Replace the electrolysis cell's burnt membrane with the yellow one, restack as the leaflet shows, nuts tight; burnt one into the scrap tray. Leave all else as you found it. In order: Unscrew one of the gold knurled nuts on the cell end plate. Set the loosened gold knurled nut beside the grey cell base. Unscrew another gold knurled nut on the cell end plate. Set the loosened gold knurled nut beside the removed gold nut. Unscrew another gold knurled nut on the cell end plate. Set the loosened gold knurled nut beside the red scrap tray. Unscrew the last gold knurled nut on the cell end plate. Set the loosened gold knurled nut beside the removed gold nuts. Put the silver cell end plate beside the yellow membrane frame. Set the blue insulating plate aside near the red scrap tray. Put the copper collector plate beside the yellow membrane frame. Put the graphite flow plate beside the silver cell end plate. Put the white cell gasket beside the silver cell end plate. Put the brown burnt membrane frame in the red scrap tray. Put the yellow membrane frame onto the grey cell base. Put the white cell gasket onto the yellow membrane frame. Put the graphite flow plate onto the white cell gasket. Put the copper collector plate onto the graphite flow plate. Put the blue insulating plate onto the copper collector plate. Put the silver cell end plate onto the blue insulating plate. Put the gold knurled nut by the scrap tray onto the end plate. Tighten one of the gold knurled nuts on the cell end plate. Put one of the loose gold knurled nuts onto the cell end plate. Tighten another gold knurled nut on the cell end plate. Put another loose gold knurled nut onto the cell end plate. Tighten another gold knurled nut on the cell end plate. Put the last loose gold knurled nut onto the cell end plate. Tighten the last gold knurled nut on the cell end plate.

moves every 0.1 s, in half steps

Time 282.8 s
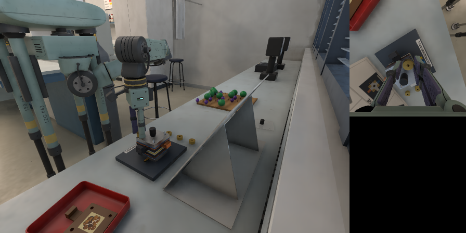C525 R474571372500600500448500585030e484516461

R500498500500382500500e489474504
R500498500500384500500e498498501
R500500500500382500500e500500502
R500500500500384500500e498494501
R500500502500384500500e498496501
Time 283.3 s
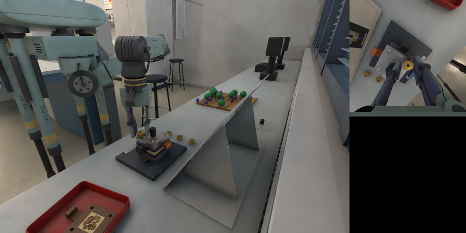C525 R474570372500600500400500491030e483512462

R500500502500380500500e501506502
R500500500500382500500e498496500
R500500500500380500500e500500498
R500500500500382500500e500500500
R500500500500382500500e500500498
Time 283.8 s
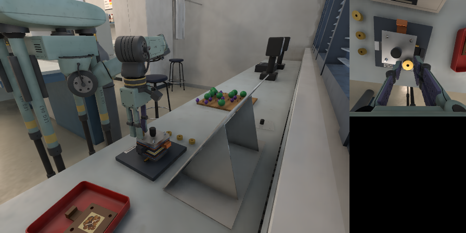C525 R474570372500600500466500406030e482512462

R500500500502384500500e502504499
R498500500500384500500e498496500
R500500500500398500492e504510499
R500498500500484500500e515536495
R500500500500570500500
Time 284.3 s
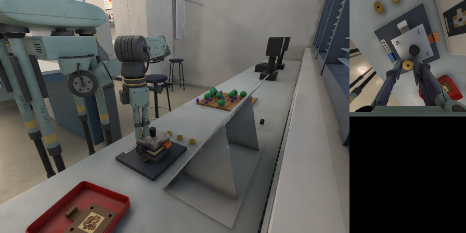C525 R474570372500600500543500410026e484515461

R500502500500610500500e521556490
R500502500500618500500
R500502500500618500496e505514497
R500502500500618500500
R500502500500616500500e500500502
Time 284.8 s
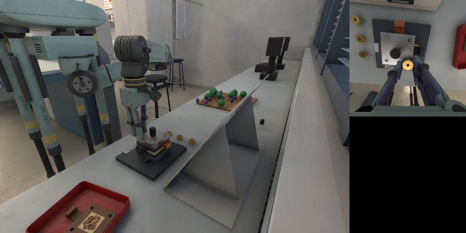C525 R474570372500600500441500419024e487524460

R500502500500620500500e500502500
R500502500500618500500e498494501
R500502500500618500500e500502498
R500502500500618500500e498494500
R500502500500616500500
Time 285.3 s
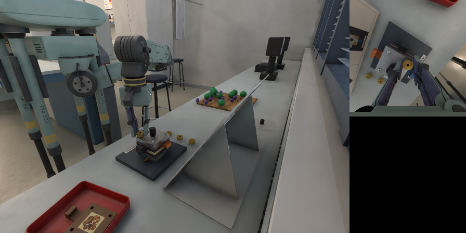C525 R474570372500600500402500519024e487523460

R500502500500616500500e500500500
R500502500500618500500e500502498
R500502500500618500500e498494500
R500502500500618500500e500502498
R500502500500618500500e498494500
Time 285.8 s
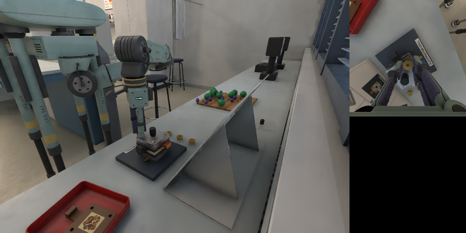C525 R474570372500600500473500596024e487524460

R500502500500602500510
R500502500500520500505
R500500498500430500500e488464506
R500498500500390500500
R500498500500382500500
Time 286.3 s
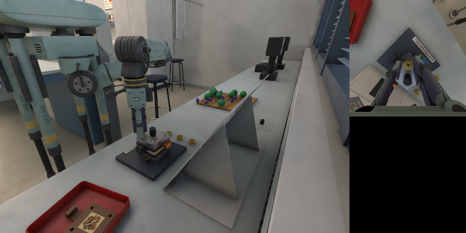C525 R474570372500600500468500595029e485518461

R502500500500382500500
R500500500500382500500e493482503
R500500500500382500500e498494501
R500500500500382500500e500500502
R500498502500384500500e500502502
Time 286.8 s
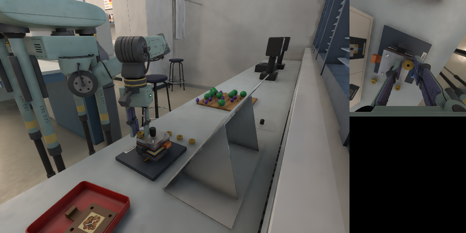C525 R474570372500600500401500513029e483512461

R500498500500380500500e500498502
R500500500500380500500e500500500
R500500500500382500500e498496501
R500500500500382500500e502506500
R500500502500384500500e500502500
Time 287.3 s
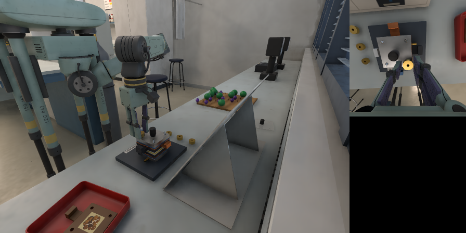C525 R474570372500600500446500416029e482512462

R500500500500382500500e500500500
R500500500500382500500e502504499
R498500500500384500500e500498500
R498500500500396500488e505510497
R500500500500480500500e515538495
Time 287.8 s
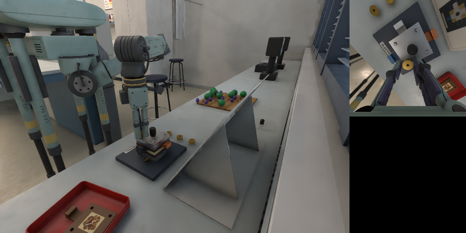C525 R473570372500600500547500412029e483513462

R502502500500570500500
R502502500500610500500
R502502500500616500500
R502502500500620500500e507522496
R502502500500620500492e503510497
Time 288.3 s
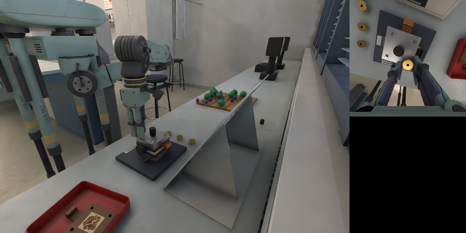C525 R474570372500600500460500408024e487524460

R502502500500620500500e499496498
R502502499500618500500
R500502498500618500500e500498500
R500502498500620500500e500498498
R500502498498618500500e497494503
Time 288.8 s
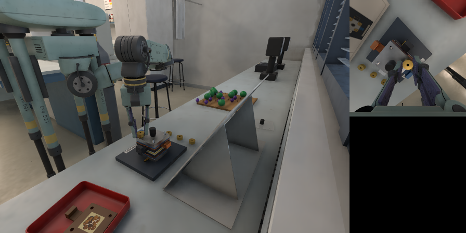C525 R474570372500600500400500495024e487524460

R500502498498620500500
R500502498500618500500e500498502
R500502498500618500500e500498500
R500502498500620500500e500496502
R500502498500620500500e502504500
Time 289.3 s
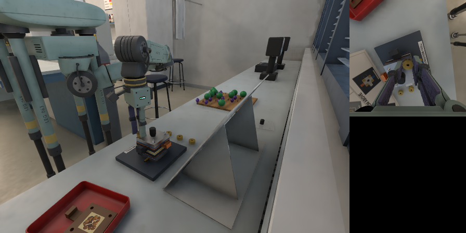C525 R474570372500600500452500588024e487524460

R500502500500620500500e498494501
R500502500500610500500e500502500
R500502500500566500500
R500502500500522500500
R500502500500504500500
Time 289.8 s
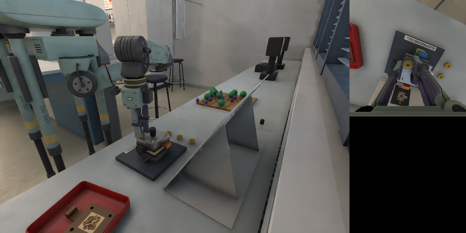C525 R474570372500600500525500597024e487525459

hold
R500502500500492500510
R500502500500450500506
R500502500500408500500
R500498500500390500500
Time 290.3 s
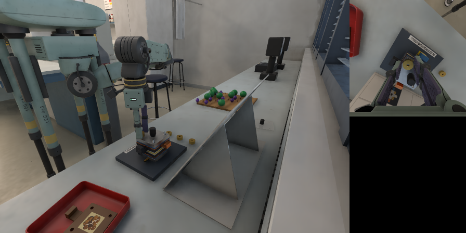C525 R474571372500600500491500600030e486521460

R500498500500384500500
R500500500500384500500
R500500500498384500500e488476506
R500498500498386500500e495492505
R500500500500384500500e501502502
